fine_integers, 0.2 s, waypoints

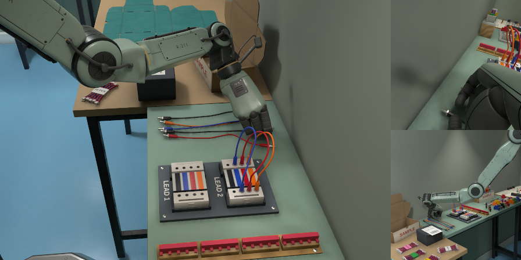R 672 221 13, 42 3 -91, 8 -100 0, 6, tips 22 38 129, 24 75 131, 8 52 90, -13 49 80. Base. Camera 416 -525 633, 8 77 -64, 100 -9 1
67244,22133,1292,-30525,-1306,-6713,649,2183,3785,12855,2374,7479,13076,808,5210,8953,-1333,4855,7962,0,0,0

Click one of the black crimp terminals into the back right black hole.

67633,22092,973,-30590,-1037,-6587,621,2190,3792,12856,2373,7470,13067,804,5163,8919,-1333,4855,7972,-23,0,0
